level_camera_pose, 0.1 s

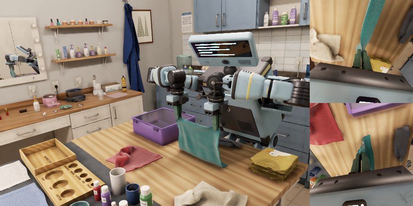R 92 414 1178, 0 100 1, 77 -1 64, 5. L 243 414 1000, 0 100 -1, 76 0 64, 5. Base. Camera 619, -2 27 96, 100 7 0
R523604545500600501577499564005 L561604500500600499576500564005 B500500500

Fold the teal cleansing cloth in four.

R519608542500600501576500565004 L557608497500600499577501564003
